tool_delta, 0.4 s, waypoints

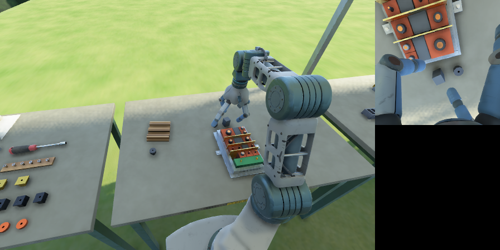R 206 531 589, -1 100 1, -64 -1 77, 62, tips 0 -42 156, 121 0 140, 0 39 156, -122 0 140. Base. Camera 651, 0 71 70, 100 0 0

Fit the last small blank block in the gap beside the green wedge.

R480540537501501533511t500497501i502500499m500506502r498500499 B500500500
